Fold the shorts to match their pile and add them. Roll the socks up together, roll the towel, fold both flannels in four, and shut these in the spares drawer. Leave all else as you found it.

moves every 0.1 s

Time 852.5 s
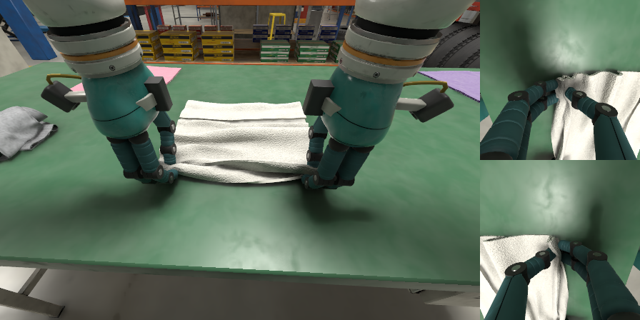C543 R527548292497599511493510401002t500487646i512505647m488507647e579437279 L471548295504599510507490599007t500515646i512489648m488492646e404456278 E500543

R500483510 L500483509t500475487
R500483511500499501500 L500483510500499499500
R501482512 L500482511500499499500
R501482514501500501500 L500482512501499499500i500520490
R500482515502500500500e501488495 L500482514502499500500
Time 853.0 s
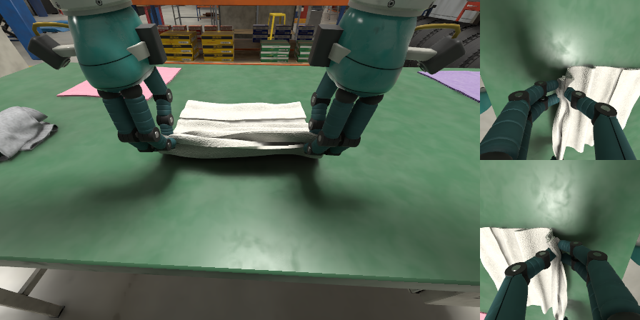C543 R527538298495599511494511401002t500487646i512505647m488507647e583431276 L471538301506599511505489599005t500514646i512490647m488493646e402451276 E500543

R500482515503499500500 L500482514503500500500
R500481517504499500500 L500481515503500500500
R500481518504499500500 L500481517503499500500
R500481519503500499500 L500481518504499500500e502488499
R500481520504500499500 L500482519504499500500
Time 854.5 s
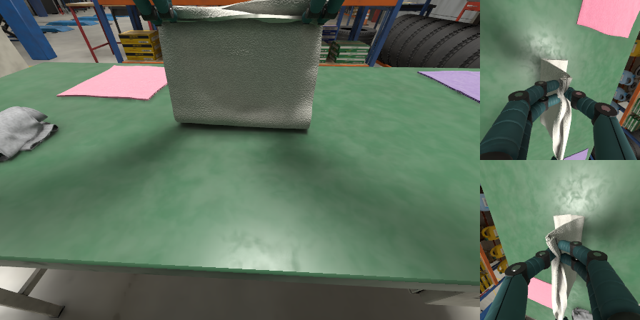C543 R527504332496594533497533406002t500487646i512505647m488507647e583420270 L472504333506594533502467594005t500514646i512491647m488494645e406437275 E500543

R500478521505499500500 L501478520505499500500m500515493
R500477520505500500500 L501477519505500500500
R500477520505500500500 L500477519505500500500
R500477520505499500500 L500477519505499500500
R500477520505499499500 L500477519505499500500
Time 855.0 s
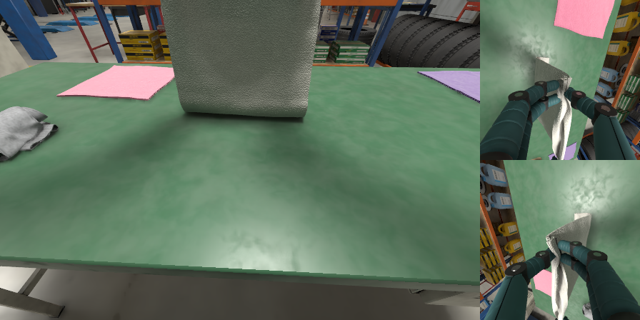C543 R528491343495591541499541409001t500487646i512505647m488506647e582419270 L472492344505591541501459591005t500514646i512491647m488494645e409434275 E500543

R500477520505500499500 L500478519505499500500
R499477520505500500500 L500478519505499500500
R500478519505500500500 L500477518505500500500
R500478518505500500500 L500477518504500500500
R500478517504500500500 L500478517504500500500e510492501
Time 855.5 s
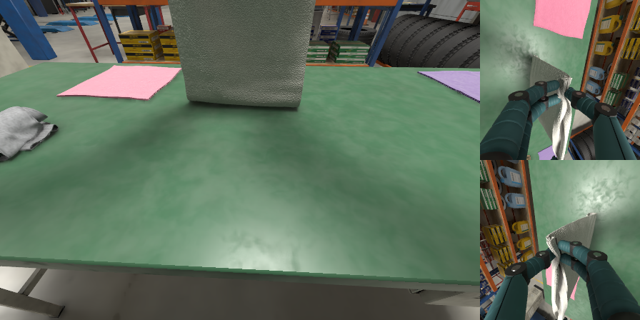C543 R528479354496587549499549413001t500487646i512505647m488506647e578418270 L472479354505588548501452588004t500515646i512491646m488494645e414431276 E500543

R500477517504500500500 L500478517504500500500
R500478517504500500500 L500478517504500500500
R500478516504500500500 L500478516504500500500
R500480516503500500500 L500479516504499500500
R500481516503500500500 L500481516504499500500
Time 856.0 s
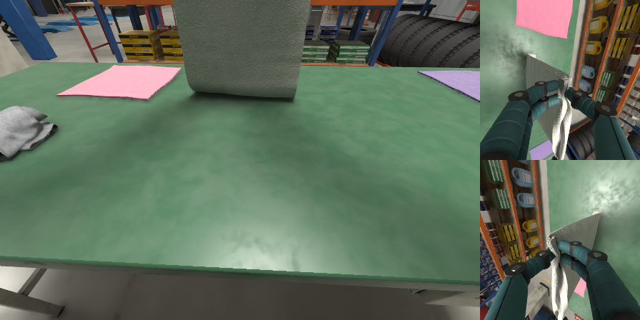C543 R528466363496584554499554416001t500487646i512505647m488506647e574418272 L472466364505584554500446584004t500515646i512491646m488495645e420428277 E500543

R499483516504500500500 L500482516504500500500
R500483516505500500500 L500483516504500500500
R500485516505500500500 L500485516505500500500
R500486517505500500500 L500487517505500500500i500518492
R499488517505500500500 L499488517505500500500
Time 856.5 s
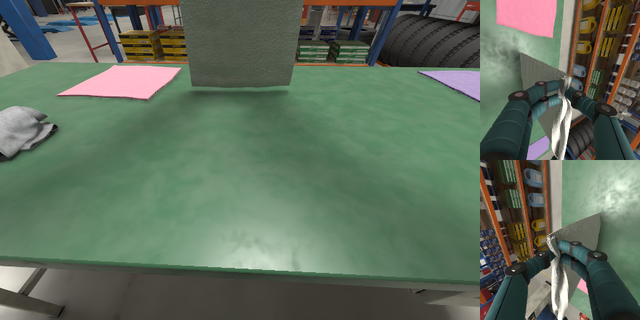C543 R528457372496580560499560420001t500487646i512505647m488506647e568419274 L472458373505580560500440580004t500515646i512492646m488495644e427427278 E500543

R499489516505500500500 L500489516505500500500
R500491513505500500500 L500491513505500500500
R500494507 L501495507
R500498502
L500500500
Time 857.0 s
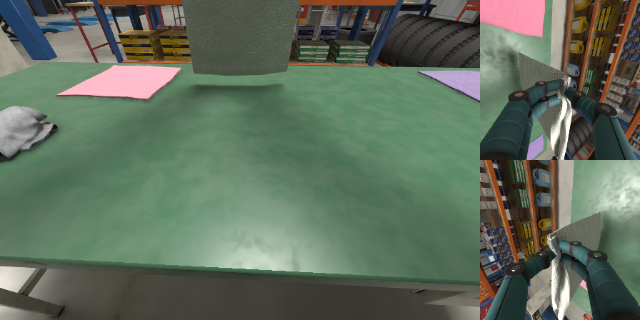C543 R528453378496576565499565424001t500487646i512505647m488506646e564421275 L472454378506576565501435576004t500515646i512492646m488495644e431428279 E500543

hold
hold
hold
hold
hold
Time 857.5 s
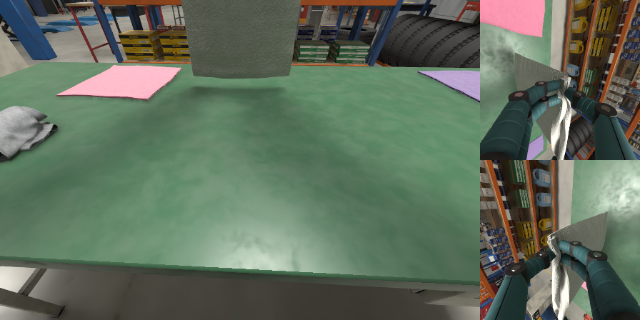C543 R528453378496576565499565424001t500487646i512505647m488506646e564421275 L472454378506576565501435576004t500515646i512492646m488495644e431428279 E500543

hold
hold
hold
hold
hold
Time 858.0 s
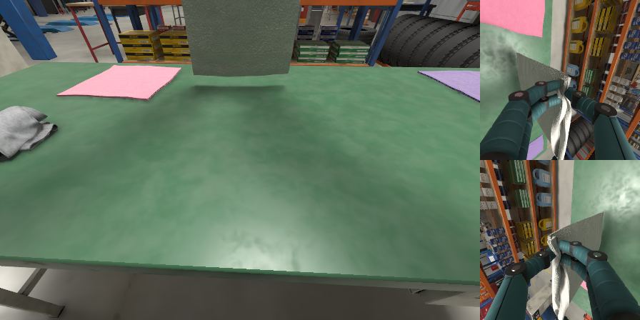C543 R528453378496576565499565424001t500487646i512505647m488506646e564421275 L472454378506576565500435576004t500515646i512492646m488495644e431428279 E500543

hold
hold
hold
hold
hold
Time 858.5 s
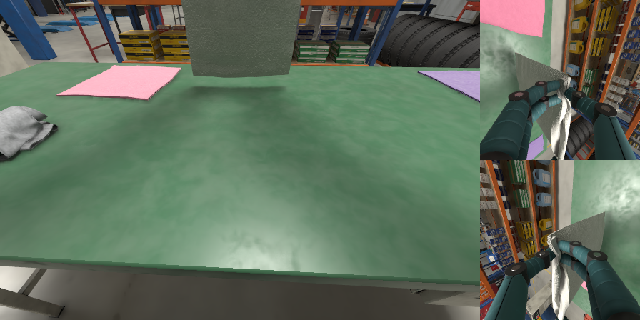C543 R528453378496576565499565424001t500487646i512505647m488506646e564421275 L472454378506576565500435576004t500515646i512492646m488495644e431428279 E500543

hold
hold
hold
hold
hold
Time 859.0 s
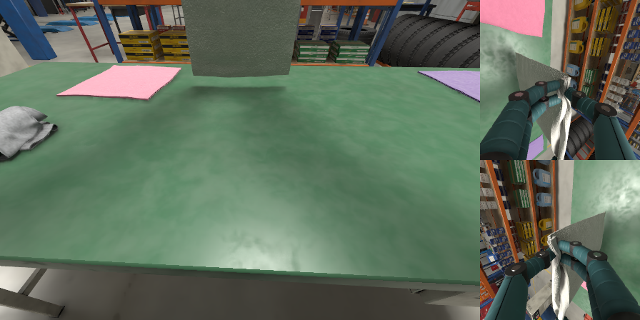C543 R528453378496576565499565424001t500487646i512505647m488506646e564421275 L472454378506576565500435576004t500515646i512492646m488495644e431428279 E500543

hold
hold
hold
hold
hold
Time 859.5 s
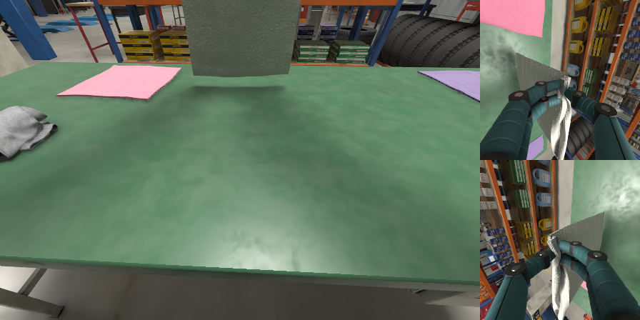C543 R528453378496576565499565424001t500487646i512505647m488506646e564421275 L472454378506576565500435576004t500515646i512492646m488495644e431428279 E500543

hold
hold
hold
hold
hold
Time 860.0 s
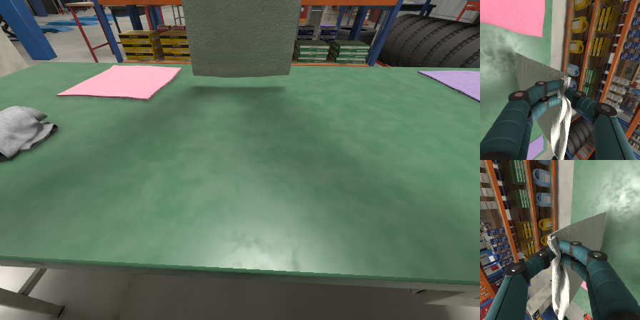C543 R528453378496576565499565424001t500487646i512505647m488506646e564421275 L472454378506576565500435576004t500515646i512492646m488495644e431428279 E500543

hold
hold
hold
hold
hold
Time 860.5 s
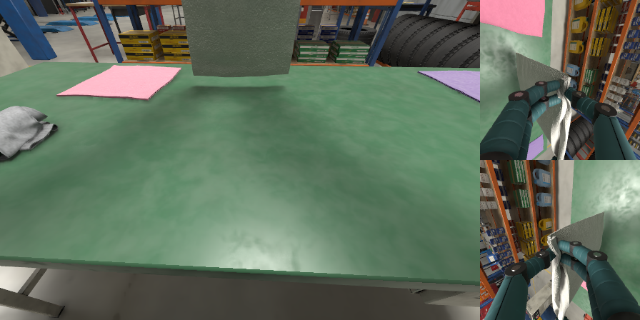C543 R528453378496576565499565424001t500487646i512505647m488506646e564421275 L472454378506576565500435576004t500515646i512492646m488495644e431428279 E500543

hold
hold
hold
hold
hold
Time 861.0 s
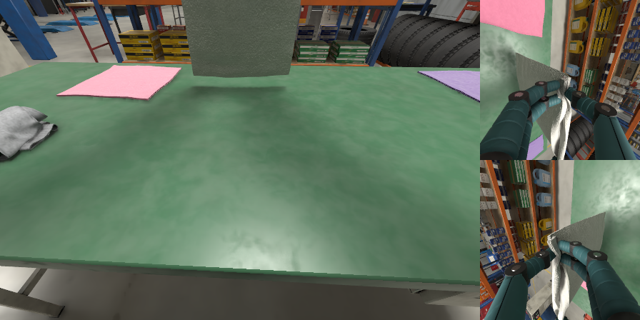C543 R528453378496576565499565424001t500487646i512505647m488506646e564421275 L472454378506576565500435576004t500515646i512492646m488495644e431428279 E500543

hold
R500507499499499500500 L500507499499500500500
R500514498498499500500 L500514498498500500500
R500518498498500500500e503501501 L500518498498500500500
R500517497498500500500 L500517497498500500500
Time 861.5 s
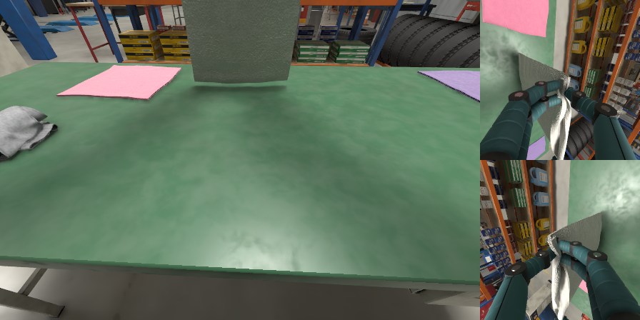C543 R528459377495578563500563422001t500487646i512505647m488506646e565421275 L472459378506578563501437578004t500515646i512492646m488495644e429429280 E500543

R500517495498500500500 L499517496498500500500
R501516495498500500500 L500516495498500500500
R501517494497500500500 L500517494497500500500
R500518493497500500500 L500517493497500500500
R500517491497500500500 L499517491497500500500
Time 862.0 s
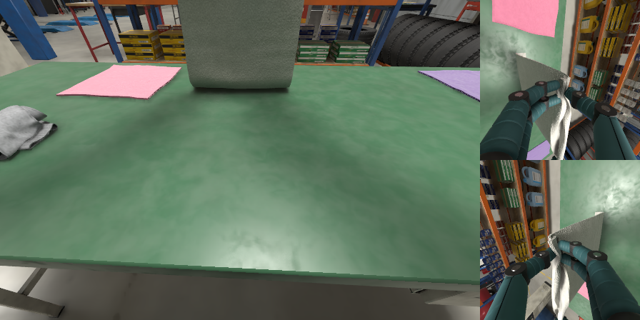C543 R528468374495581559500559419001t500487646i512505647m488506646e568423276 L472468375505581559501441581004t500515646i512492646m488495644e426432280 E500543

R500517489497500500500 L499517489497500500500
R500517487497500500500 L500517487497500500500
R501517485497500500500 L500517485497500500500
R501517484497500500500 L500517484497500500500
R500517483497500500500 L500517483497500500500e490499496
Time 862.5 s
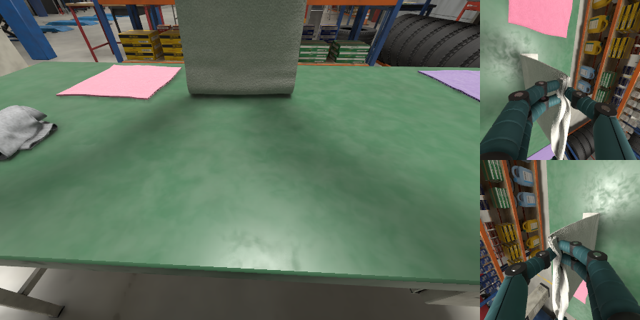C543 R528478367495584555500555416001t500488646i512505647m488506647e573422275 L472478367505584555501445584004t500515646i512491646m488495644e420434279 E500543

R500518482496500500500 L500518481496500500500
R501517481496500500500 L500517480496500499500
R501519479496500500500 L500519480496500500500
R500517479497500500500 L500517479497500500500
R500517478497500500500 L500517478496500500500
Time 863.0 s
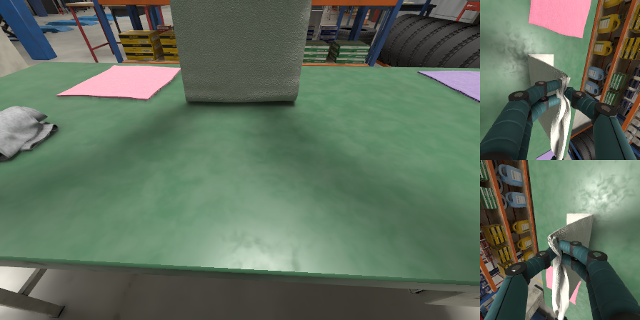C543 R528488356495587549499549413001t500488646i512505647m488506647e578421272 L472488356505587549501451587004t500515646i512491647m488495645e413434277 E500543

R500518477496500500500 L500518477496500500500
R501517477496500500500 L500518477496500500500
R501517478496500500500e505497497 L500518478496500500500
R500518478496500500500e504497497 L499518478496500500500
R500519478496500500500e504499498 L500518478496500500500
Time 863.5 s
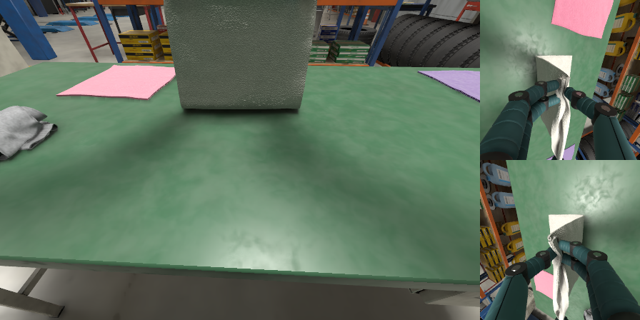C543 R528498343495590543499543410001t500488646i512505647m488506647e581420271 L472498343505590543501457590004t500514646i512491647m488494645e408436276 E500543

R500518479496500500500 L500517479496500500500
R501519479496500500500 L500519480496500500500
R501520480496500500500 L500520481496500500500
R500519481495500500500 L500519481495500500500i500519491e497503500
R500520482494500500500 L500520481495500500500e498503500
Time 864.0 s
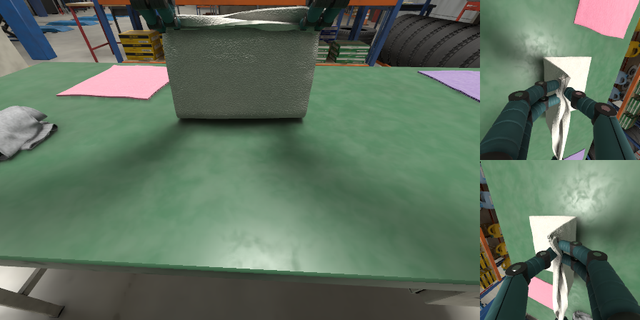C543 R528509331495593536499536407000t500488646i512505647m488506647e583421271 L472509332505593536501464593004t500514646i512491647m488494645e405438275 E500543

R501520482495500500500 L500519482495500500500
R500518482496500500500 L499519482495500500500
R500519481495500500500 L499520481495499500500
R500519481495500500500 L500519482495500500500
R501519482495500500500 L500518482495500500500
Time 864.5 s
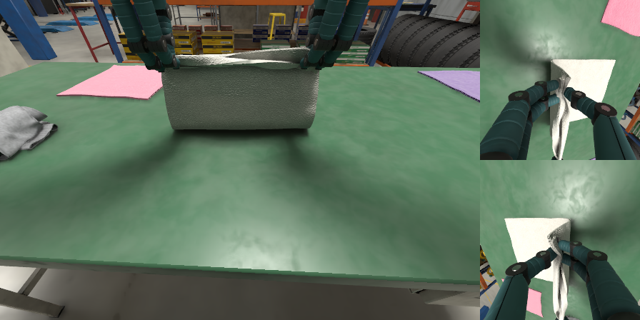C543 R528519321495596527499527404000t500488646i512505647m488506647e584424272 L472520322505596527501472596005t500514646i512490647m488494645e404442276 E500543

R501519482495500500500 L500518482495500500500
R500518482495500500500 L500518482495500500500
R500518483496500500500 L500518483495500500500
R500518483496500500500e497504503 L500518483495500500500
R501517483495500500500 L500518483496500500500
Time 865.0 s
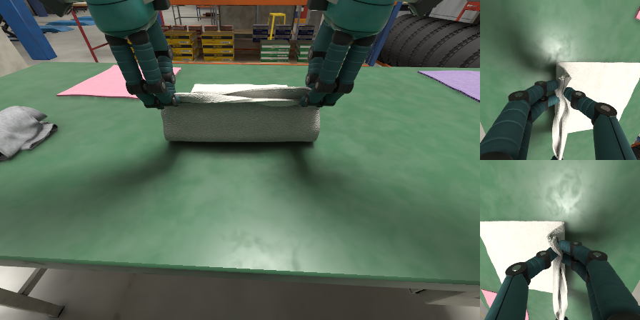C543 R528530311495598519499519402000t500489646i512505647m488506647e583428274 L472530311505598519501481598005t500514645i512490647m488493645e403447277 E500543

R500516484496500500500 L500516483496500500500
R500517484496499500500 L500516483495500500500e500505501
R501516484496499500500 L500515485496500500500
R501515484496500500500 L500515485496500500500
R500514485496500500500 L500515485496500500500
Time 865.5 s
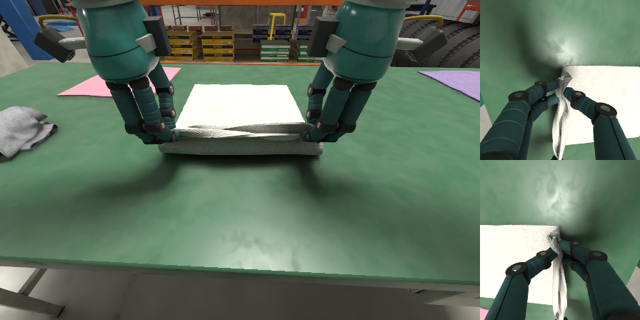C543 R528539302495599511499511401000t500489646i512505647m488506647e583432276 L472539302505599511501489599004t500513645i512490647m488493646e403451277 E500543

R500514485497500500500 L500514485497499500500
R500513486497500500500 L500513486497499500500
R500512486497500500500 L499513486497500500500
R500512486497500500500 L499512486497500500500
R501512487497500500500 L500511487497500500500
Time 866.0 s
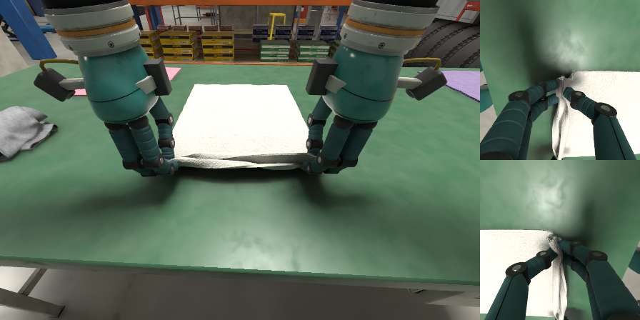C543 R527546294495600505500505400000t500489646i512505647m488506647e582436278 L472547294505600506501494600004t500513645i512490648m488493646e403456278 E500543

R501510489498500500500 L500510489497500500500
R500506493499500500500 L500506493
hold
hold
hold
R500500500500500499500t500523487m500482491 Li500519490
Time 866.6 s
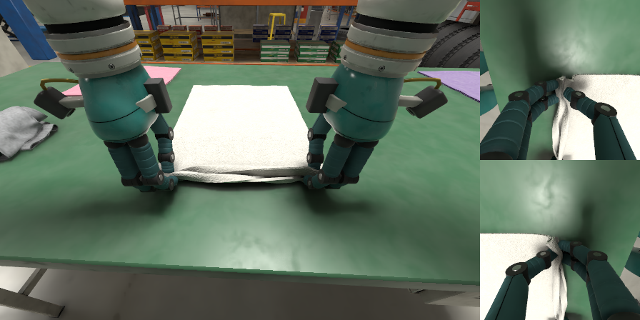C543 R527549291495600503499503400000t500489646i512505647m488506647e581438279 L472549291505600503501497600004t500513645i512490648m488493646e403458278 E500543

Rt500513492i500492494m500492495 L500500501500500501500t500487493i500510494m500507496
R500500498t500494499i500511499m500511500 L500500500t500505499i500492498m500489500
R500500497t500480500i500525499m500518500 L500499498t500519501i500482499m500477501
R500500497t500477501i500524500m500525500e496497500 L500499497t500521501i500479500m500477501
R500499497t500480501i500521500m500521500 L500499497t500520500i500481499m500480500
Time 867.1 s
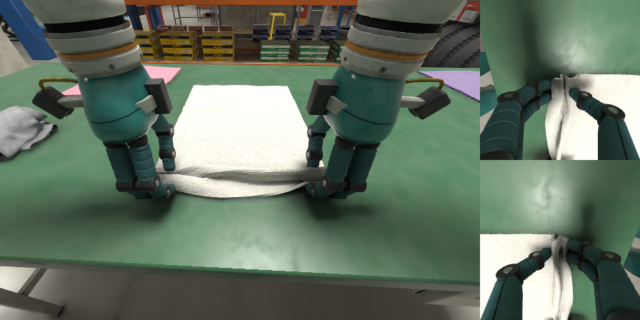C543 R527549290496600503499503400031t500474645i512523646m488521647e580437279 L472549290504600503501497600034t500527646i512476647m488475647e404457278 E500543

R499498497t500492500i500509500m500512500 L500498497t500508500i500491500m500491500
R500496497 L500496497t500501500i500498500m500497500
R500494497t500501500 L501494497m500501500
R500492497 L501492497t500498500
R500489499 L500489498e499490499
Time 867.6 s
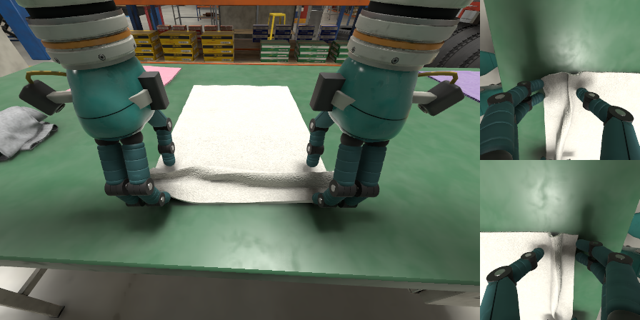C543 R527546288496600503499503400049t500467645i512532646m488532647e581435278 L472547289504600503501497600049t500534645i512468647m488467647e403456278 E500543

R500486500 L500486500
R500484502 L500485502
R500484505 L500484505
R500486509 L500486509
R499489512 L500489511
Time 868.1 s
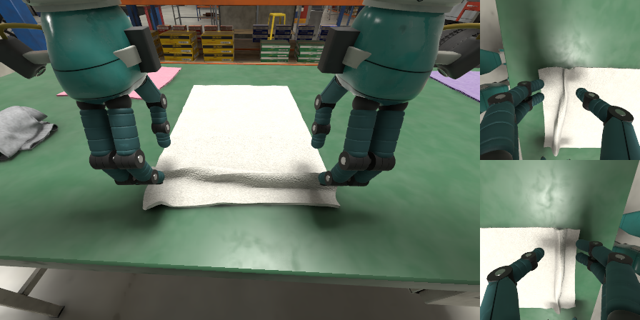C543 R527538290496600503499503400048t500467645i512532646m488532647e583430275 L472538291504600503501497600048t500534645i512468647m488468647e402450277 E500543

R500494508 L500494508
R500498503
hold
hold
L500500500 B501500500
B510500500
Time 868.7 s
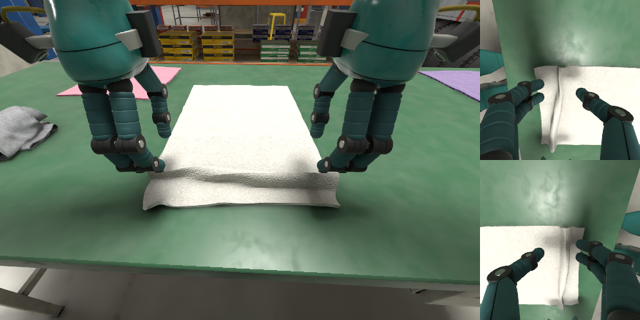C543 R527536292496600503499503400048t500467645i512532646m488532647e584430275 L472537293504600503501497600048t500534645i512468647m488468646e402450277 E500543

B525500500
B539500501
B547500501
B548500501
B541500500
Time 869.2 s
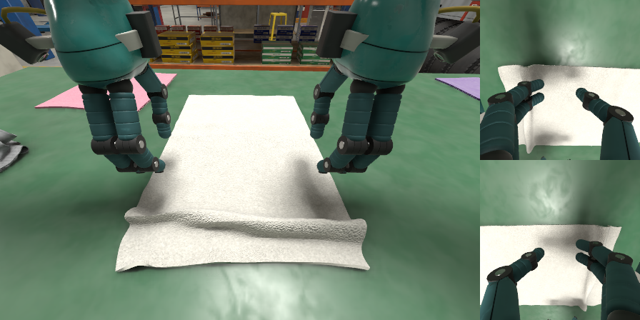C543 R527537292496600503499503400048t500467645i512532646m488532647e584430274 L472537293504600503501497600048t500534645i512468647m488468646e402449276 E500543

B526500500
B510500500
hold
hold
hold
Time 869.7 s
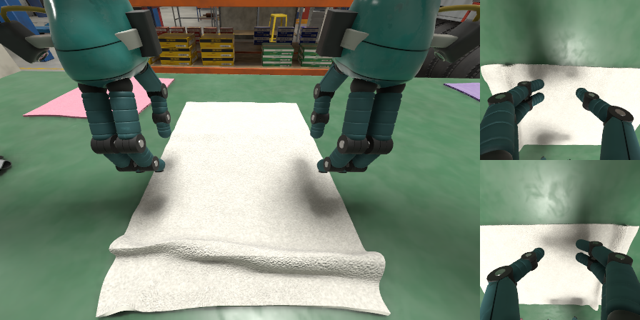C543 R527536292496600504499504400048t500467645i512532646m488532647e584430275 L472537293504600503501497600048t500534645i512468647m488468646e402450277 E500543

hold
hold
hold
hold
hold
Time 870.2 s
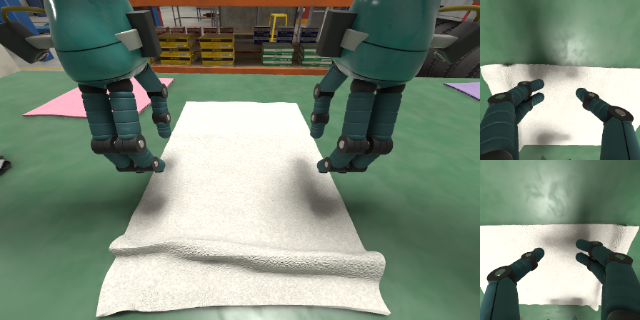C543 R527536292496600503499503400048t500467645i512532646m488532647e584430275 L472537293504600503501497600048t500534645i512468647m488468646e402450277 E500543

hold
R500501510t500499500i500501500m500501500 L500501510t500501500i500499500m500499500
R500501519 L500501519
R500501525 L500501524
R500501528 L500501528
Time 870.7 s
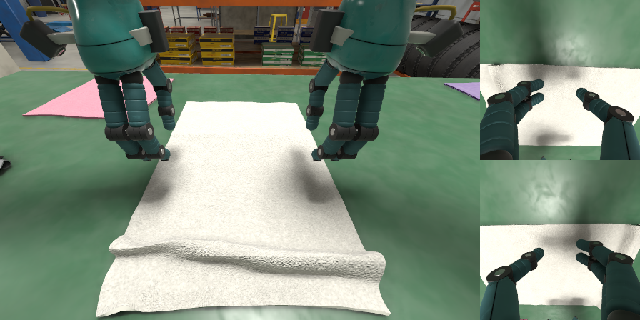C543 R527537299496600503499503400050t500466645i512533646m488533646e584432276 L472537300504600503501497600050t500534645i512467647m488467646e404451277 E500543

R500502529 L500502530
R500501531 L500502531
R501501533 L500501532
R501502533500500499500 L501501533
R500502533 L501502533500500501500
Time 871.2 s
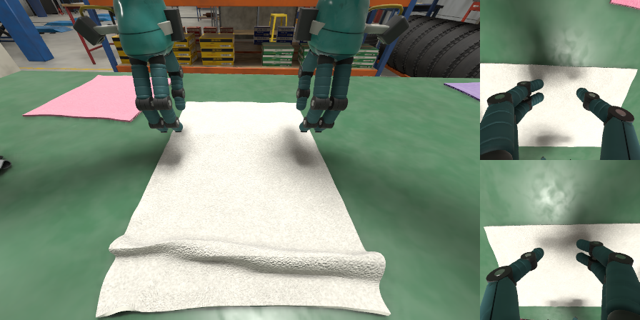C543 R528538317496600503500503400050t500466645i512533646m488533646e581439279 L472538317504600503501497600050t500534645i512467647m488467646e409454280 E500543

R500502534 L500502533
R500501533 L500502532
R500502531 L500502531
R500501530 L500501530
R500502529 L500501529
